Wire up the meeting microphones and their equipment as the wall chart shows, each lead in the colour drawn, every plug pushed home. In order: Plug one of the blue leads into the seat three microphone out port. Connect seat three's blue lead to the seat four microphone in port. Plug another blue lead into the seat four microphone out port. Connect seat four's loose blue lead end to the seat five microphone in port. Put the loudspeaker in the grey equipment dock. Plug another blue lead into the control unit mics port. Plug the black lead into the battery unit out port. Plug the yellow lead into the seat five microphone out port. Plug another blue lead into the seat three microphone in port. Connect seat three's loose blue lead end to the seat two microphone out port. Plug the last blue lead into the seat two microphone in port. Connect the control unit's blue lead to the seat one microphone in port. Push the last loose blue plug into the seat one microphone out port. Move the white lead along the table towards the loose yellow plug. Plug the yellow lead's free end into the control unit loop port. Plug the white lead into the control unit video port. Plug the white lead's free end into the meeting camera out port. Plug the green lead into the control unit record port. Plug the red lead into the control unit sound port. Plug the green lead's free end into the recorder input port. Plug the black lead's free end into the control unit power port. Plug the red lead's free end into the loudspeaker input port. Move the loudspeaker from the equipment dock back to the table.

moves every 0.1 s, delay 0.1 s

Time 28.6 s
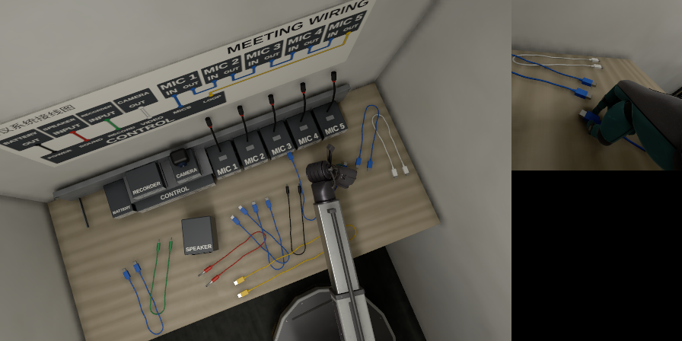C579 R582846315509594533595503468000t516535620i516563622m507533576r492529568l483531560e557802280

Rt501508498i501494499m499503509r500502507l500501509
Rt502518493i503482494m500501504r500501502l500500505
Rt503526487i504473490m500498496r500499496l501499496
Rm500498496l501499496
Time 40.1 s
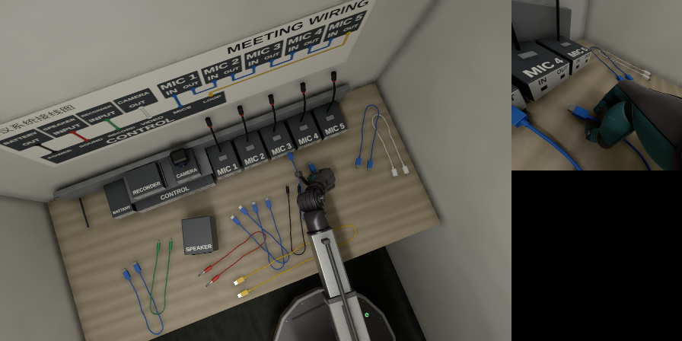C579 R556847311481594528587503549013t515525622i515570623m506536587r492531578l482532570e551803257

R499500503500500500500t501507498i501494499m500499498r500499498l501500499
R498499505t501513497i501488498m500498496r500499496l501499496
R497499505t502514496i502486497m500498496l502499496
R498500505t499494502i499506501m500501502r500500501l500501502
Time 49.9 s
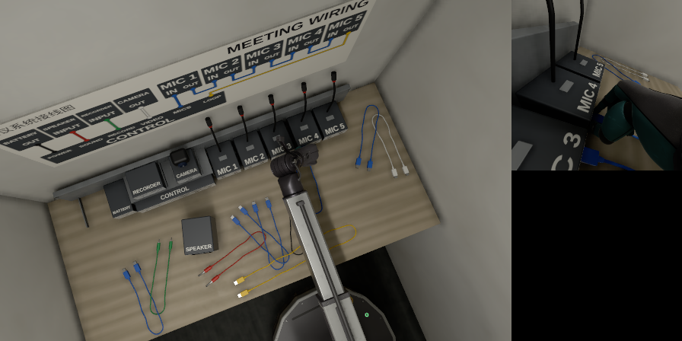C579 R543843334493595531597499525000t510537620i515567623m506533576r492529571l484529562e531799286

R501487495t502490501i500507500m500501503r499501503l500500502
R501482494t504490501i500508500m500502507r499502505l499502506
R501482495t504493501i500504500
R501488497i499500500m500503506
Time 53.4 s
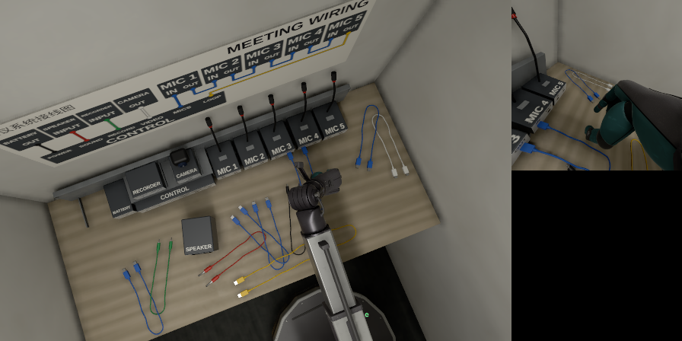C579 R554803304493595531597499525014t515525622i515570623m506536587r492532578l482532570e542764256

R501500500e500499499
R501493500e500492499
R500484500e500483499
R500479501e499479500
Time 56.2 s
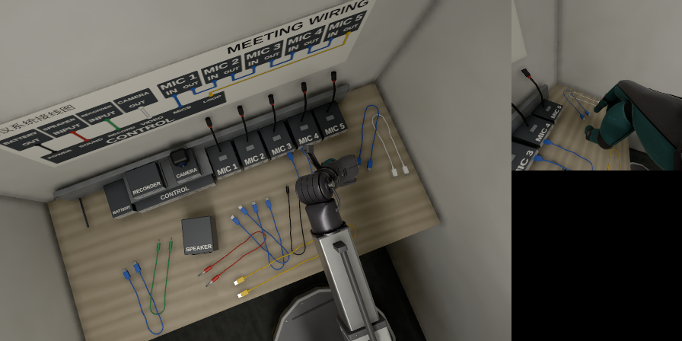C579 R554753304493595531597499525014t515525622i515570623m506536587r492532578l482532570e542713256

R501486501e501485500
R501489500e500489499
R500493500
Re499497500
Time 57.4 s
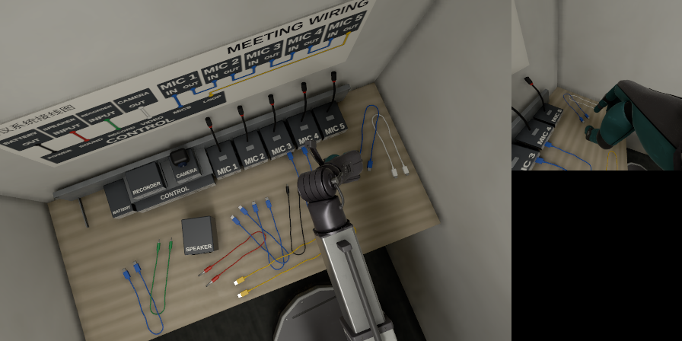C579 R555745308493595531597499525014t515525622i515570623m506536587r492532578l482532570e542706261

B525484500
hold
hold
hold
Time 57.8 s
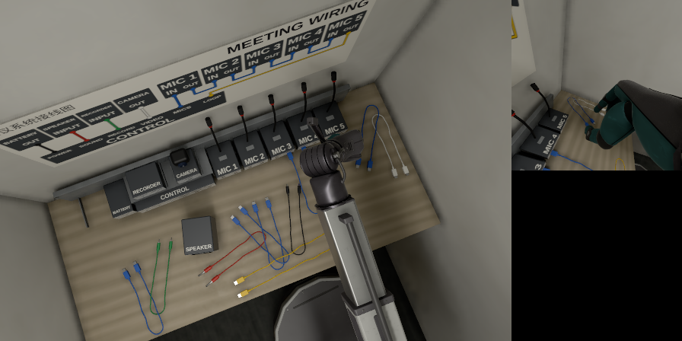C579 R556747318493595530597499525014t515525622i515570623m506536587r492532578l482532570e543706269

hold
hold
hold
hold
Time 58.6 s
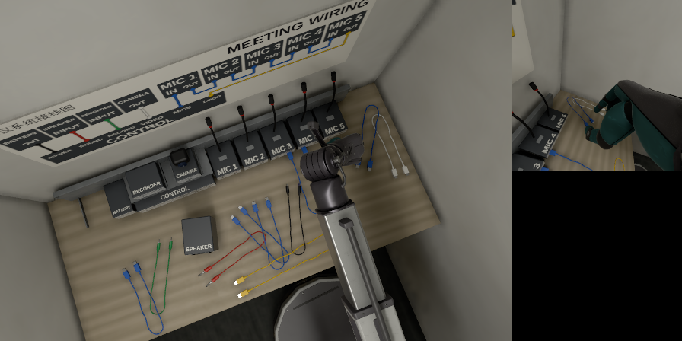C579 R557749316493595531597499525014t515525622i515570623m506536587r492532578l482532570e544707268

R520543500500504500500
R522548499500506501500
R523550499500507501500
R524551499500508501500
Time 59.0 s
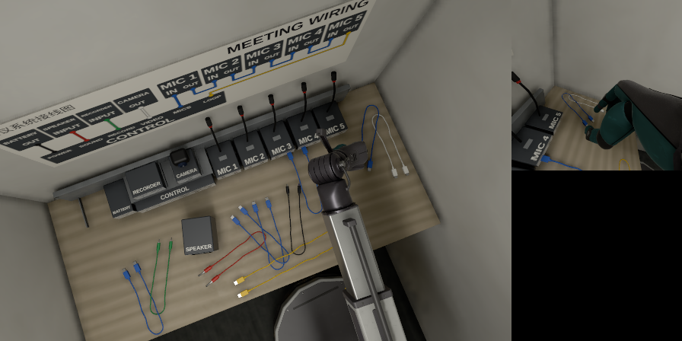C579 R567770316494595531598500518014t515525622i515570623m506536587r492532578l482532570e552727268

R523550500500508500500
R524551500501508500500
R524551499501508501500
R523550499500508501500
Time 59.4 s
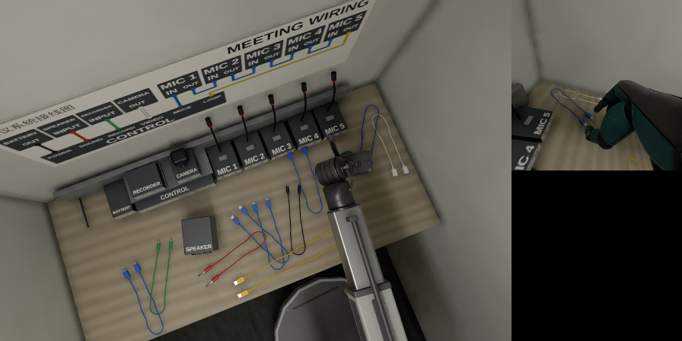C579 R577791316497594533600501507014t515525622i515570623m506536587r492532578l482532570e558745270

R524550499500508500500
R523550499500508500500
R524550499500508501500
R526547499500508501500
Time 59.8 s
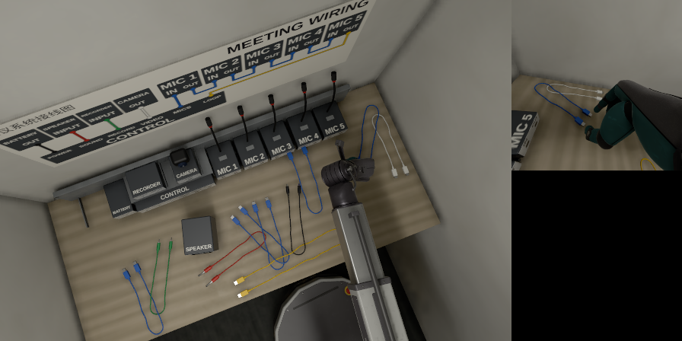C579 R587813315500594533600502495014t515525622i515570623m506536587r492532578l482532570e565763272

R529546499500508500500
R531542499501507500500
R530537499501507500500
R527531499500506501500
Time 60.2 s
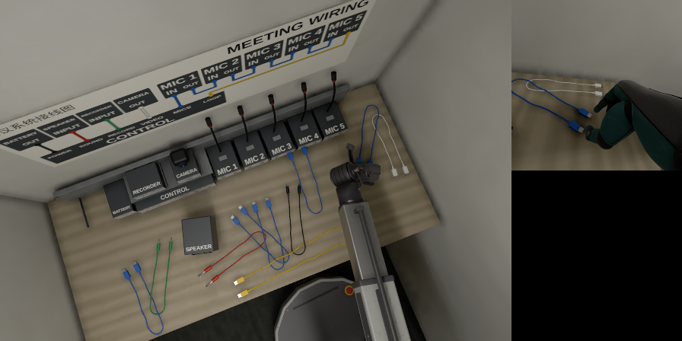C579 R598829315503594534599502486014t515525622i515570623m506536587r492532578l482532570e572775274

R523526499500505500500
R517518499500503500500
R511513499500502500500
R506506500
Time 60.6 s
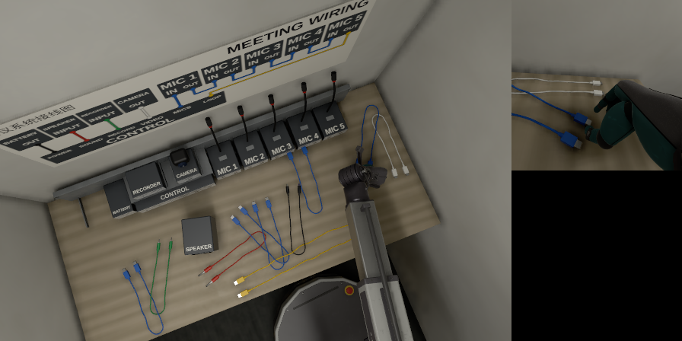C579 R607839314504594534598503479014t515525622i515570623m506536587r492532578l482532570e580785276

R502502501500501500500
hold
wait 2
R500500501
R500501503
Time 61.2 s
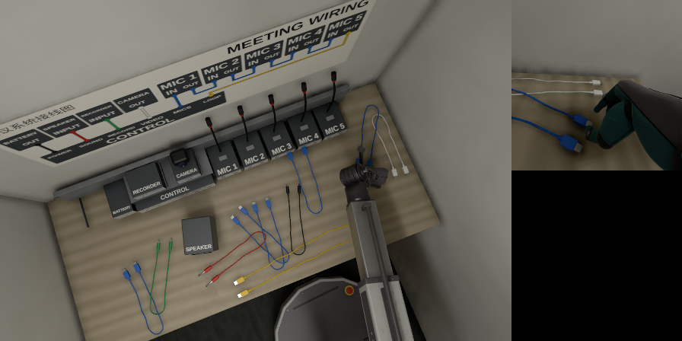C579 R608840314505594534598503479014t515525622i515570623m506536587r492532578l482532570e581786276

R501503505
R501503506
R501503505
R500503505
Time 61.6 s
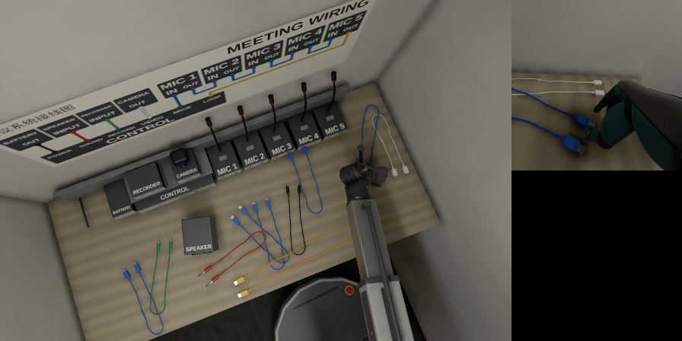C579 R608840316505594534598503479014t515525622i515570623m506536587r492532578l482532570e581787278

R501503505
R501503505
R501503505
R500503505
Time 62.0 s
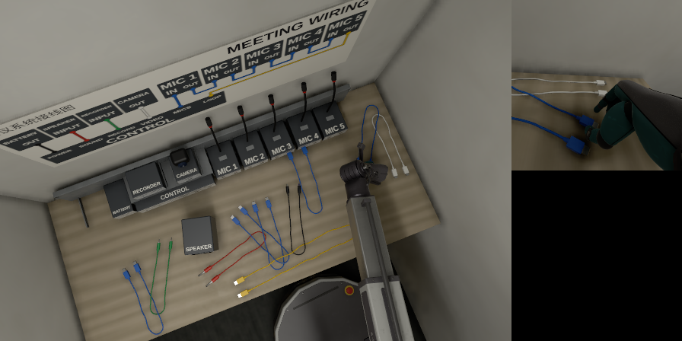C579 R608842318505594534598503479014t515525622i515570623m506536587r492532578l482532570e581788280

R501503505
R501503505
R501504505
R500504504
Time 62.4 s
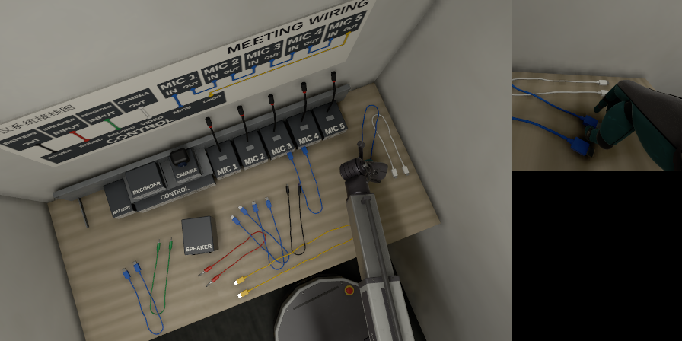C579 R609843320505594534598503479014t515525622i515570623m506536587r492532578l482532570e581789282

R500505503
R500505501
R500506501
R500505501
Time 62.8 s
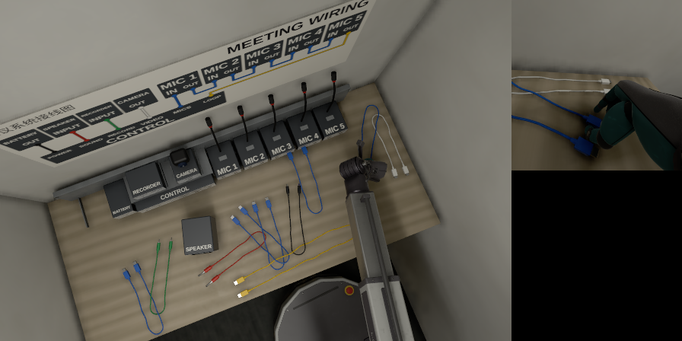C579 R609845321505594534598503478014t515525622i515570623m506536587r492532578l482532570e581791283

R500505501
R500503500
R500503500
R500502500
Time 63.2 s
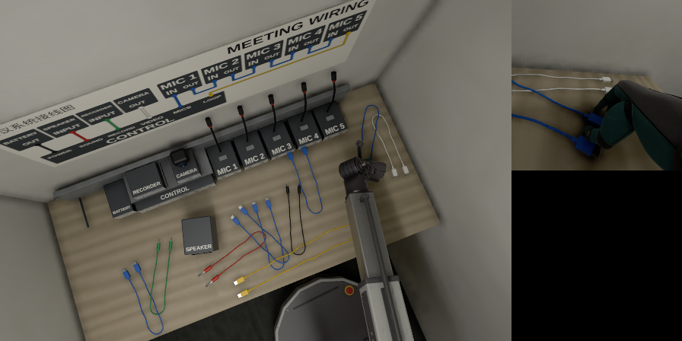C579 R609847321505594534598503479014t515525622i515570623m506536587r492532578l482532570e581792283

R500502500
Rt500502500
Rt501512497i502489498m500499497r500499497l500500499
Rt502521493i503480495m500498496r500499496l501499496
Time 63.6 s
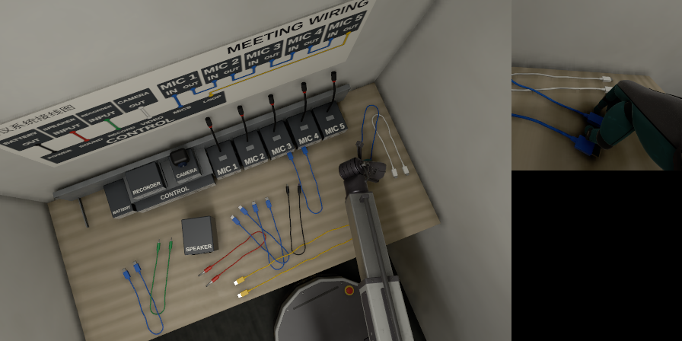C579 R609847321505594534598503479013t515525622i515570623m506536587r492532578l482532570e581793283

Rt502523492i503477494m500498496l502499496
Rt501512496i501488497m500498496r500499496l502500496
Rt500502500i500498500m500498496r500499496l502500496
Rt500495502i500505501m500499496r500499496l501499496
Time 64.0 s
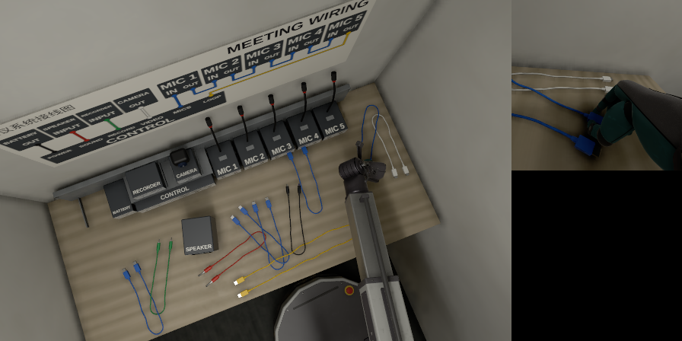C579 R609847321505594534598503479000t516534620i516561622m507534582r492530574l483531565e582793283

R500501501m500499496r500499496l500499496
R500502501t500499501i500501501m500499496r500499496l500500498
R500500500t500497500i500502500m500500498l500501501
Rt499494501i499505501m500501502r500501500l500501504
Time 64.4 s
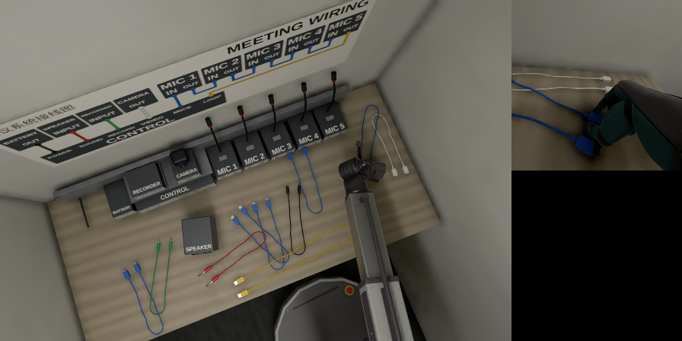C579 R609847321505594534598503479002t516532621i516564622m507533577r492529570l483530561e581793283

Rm500502505r500501503l499501506
Rm500502506r500501504l499501506
Rm500502505r499501504l500501505
hold
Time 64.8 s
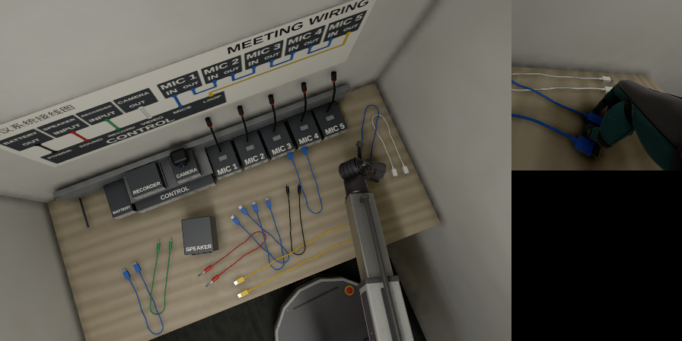C579 R609847321505594534598503479009t515527621i515568623m507535582r492530574l482531566e582793283

Rm500501502l500501502
R499500501l500500502
R500499501m500500501
R500498501
Rt500499500i500501500m500501503r500500502l500501502
hold
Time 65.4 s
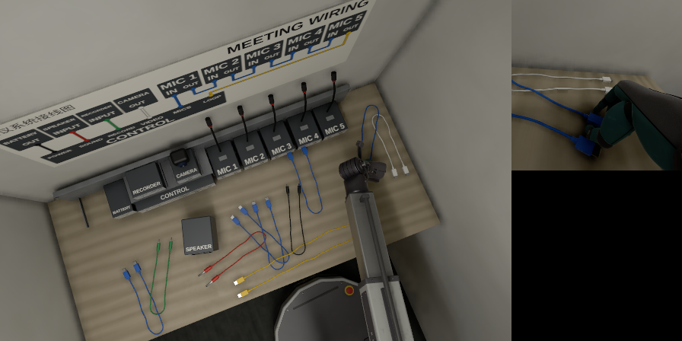C579 R609847321505594534598503479011t515526622i515569623m507536585r491531576l482532569e582792283

Rr500500501
Rt500501500i500496499
Rt500504500i500493499
Ri500494499
Rt500504500i500499500
Rt500504500
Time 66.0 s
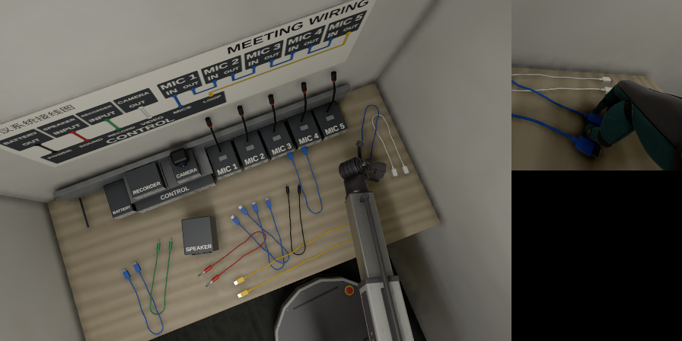C579 R609847321505594534598503479006t515529622i516563622m507537587r491531578l481532570e582792283

hold
Rt500504500i500499500
Rt500504500i500499500
Rt500504500
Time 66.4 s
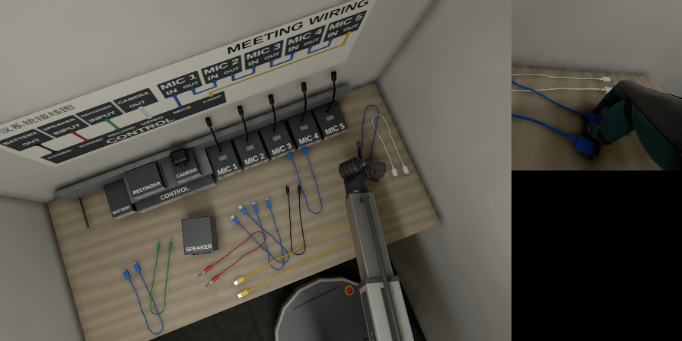C579 R609847321505594534598503479004t515532622i515565622m507537587r491531578l481532570e582792283

Rt500504500i500497499
Rt500499500i500499500
Rt501509497i502489498m500499498r500500498l501500499
Rt503521491i504478494m500498496r500499496l502499496
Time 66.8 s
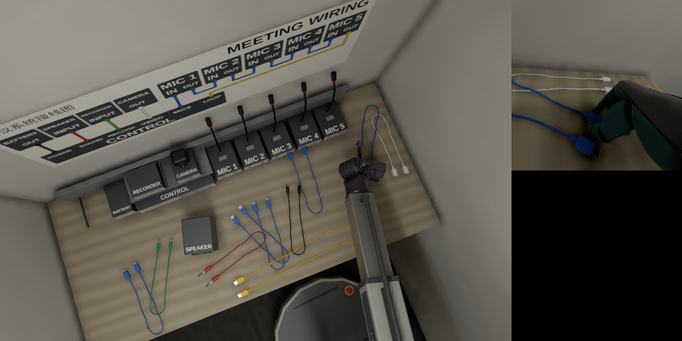C579 R609847321505594534598503479001t515534622i515564622m507537587r491531578l481532570e581792283

Rt504530485i506469488m500498496
Rm500498496r500499496l502499496
Rt505532484i505470487m500498496r500499496l501499496
Rm500498496r500499496
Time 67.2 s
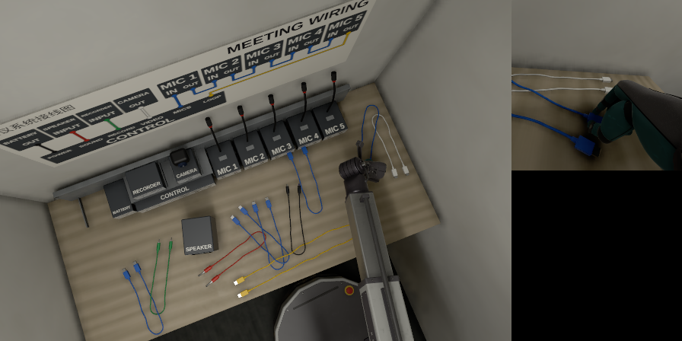C579 R609847321505594534598503479000t515535622i516561622m507534583r491530575l483531565e582792283

Rm500499496r500499496l501500496
Rm500499496r500499496l501500496
Rm500499496r500499496l502499502
Rt505531484l501499503
hold
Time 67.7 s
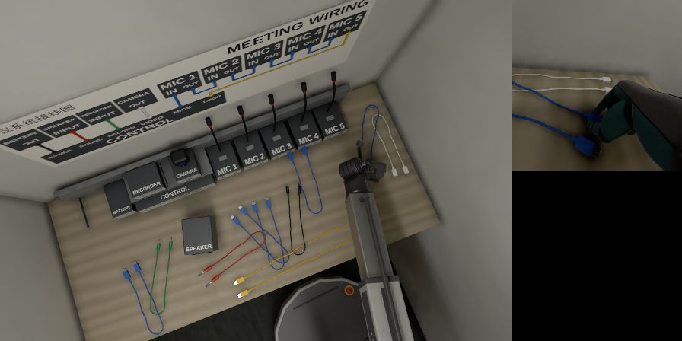C579 R609847321505594534598503479000t515536622i516561622m507532576r492529570l484530561e582792283

hold
Rl501500502
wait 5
R500492500
R498484499500501500500
R493481494500506500500
R486485488499511500500
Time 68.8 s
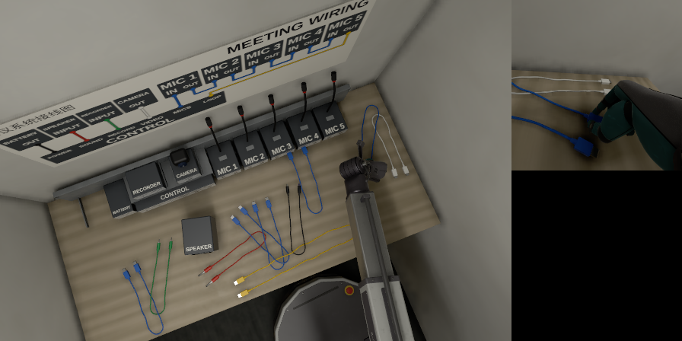C579 R608842321505594534597503477000t515536622i516561622m507532576r492529571l484529562e580788283

R482492484499515499500
R480497483500517499500
R479499482500518500500
R480500482500518500500
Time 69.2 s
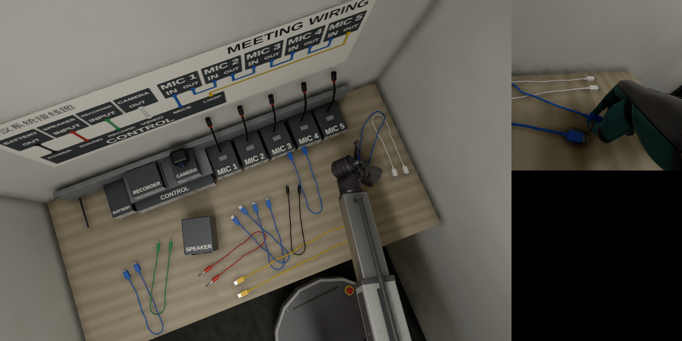C579 R602839315512594532592502460000t515536622i516561622m507532576r492529571l484529562e574786283

R479501482499518500500
R479501482499518500500
R480500483500518501500
R480501483500518501500
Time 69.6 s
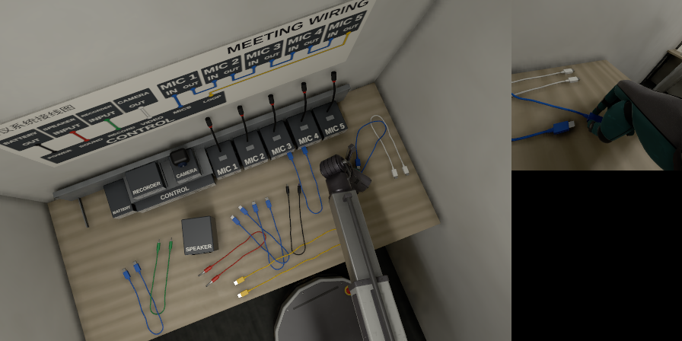C579 R593839306521594528577502436000t515536622i516561622m507532576r492529571l484529562e564786284

R482505483499515500500
R484510485499510500500
R489513491500506501500
R496514497
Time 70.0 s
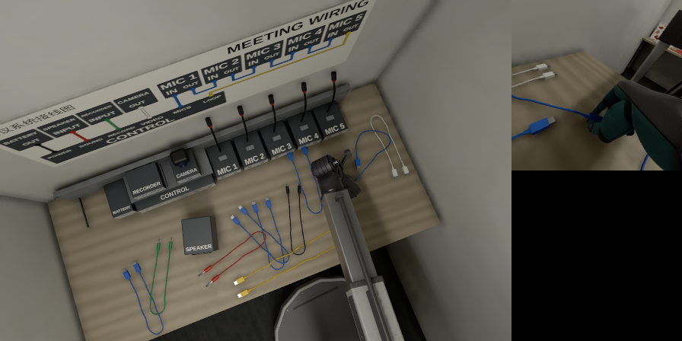C579 R586842299525594524563502423000t515536622i516561622m507532576r492529571l484529562e559789283

R500510500
R501504500499500500500
hold
hold
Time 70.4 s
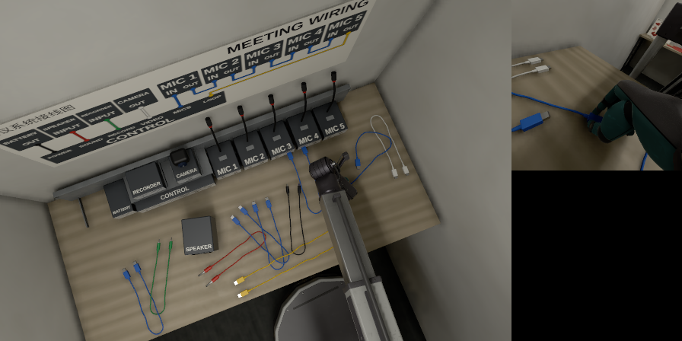C579 R586845298525594523562502422000t515536622i516561622m507532576r492529571l484529562e560791283

R500500501
R500501501500499500500
R501502500501499500500
R501503500501499500500
R500503500
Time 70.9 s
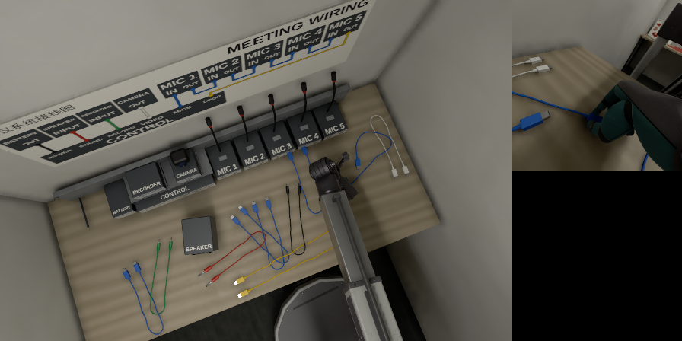C579 R586846298525594524563503422000t515536622i516561622m507532576r492529571l484529562e560791283

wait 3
Rt502517493i502484495r500500499l500500501
Rt500499500i500499500r499500500l500500499
Ri500501500r500500499l501500500
Rt500499500r500500499l501500500
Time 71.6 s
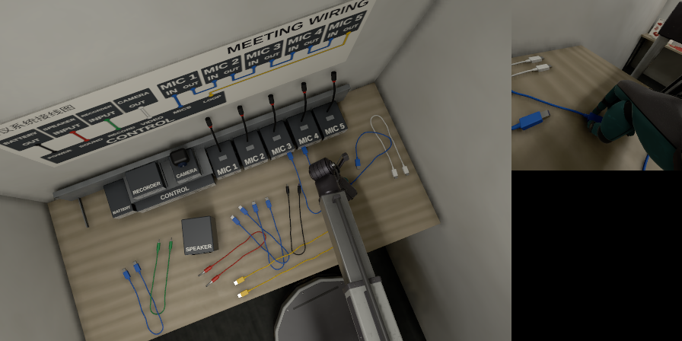C579 R586846298525594524563503423000t514534622i516563622m507532576r491528571l483529561e560792283

Rl500500501
Rt500499500i500501500
Rt500495499i499504500m500500501r500500501
Rt501490499i500509500m500502504r500501503l500500503
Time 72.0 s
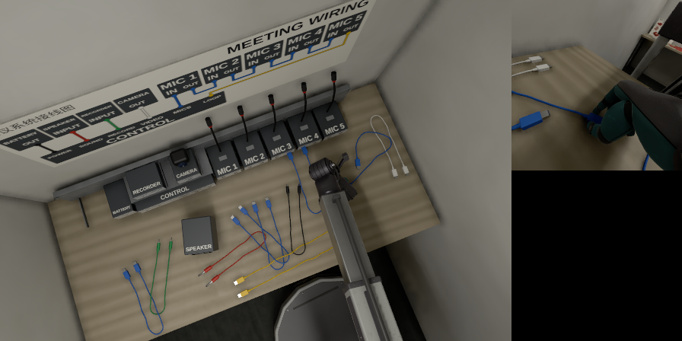C579 R586846298525594524563503423001t514532622i516565622m507532576r492529571l483529562e560792283

Rt501492500m500502507r500502505l499502506
Ri500504500m500502506r500502505
Rt500499500i499500500m499502507r500501503
Rm500501503r499501502l500502504
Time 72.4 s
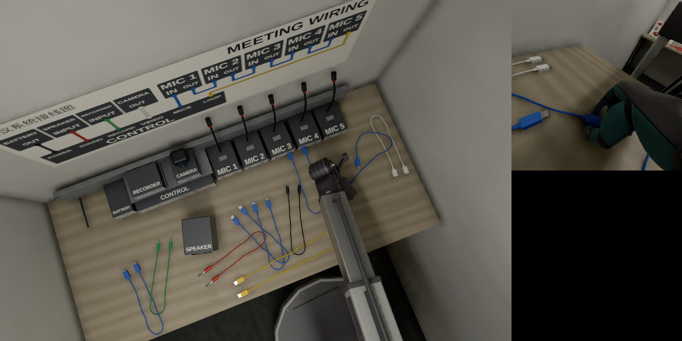C579 R586846298525594524563503423014t515524622i515571622m507534583r492530576l482531567e560792283

Rt500501500m500501503
Ri500499500m500501502
R499497499
R497491498
R496485497
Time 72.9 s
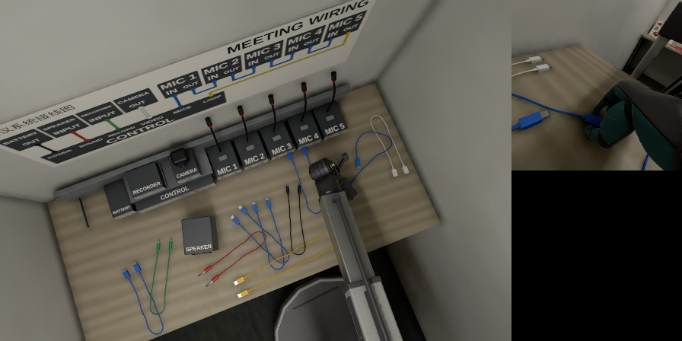C579 R586845298525594524563503423013t515525622i515570623m506536586r491531578l482532570e559790282

R495482496
R496485496
R498492498
hold
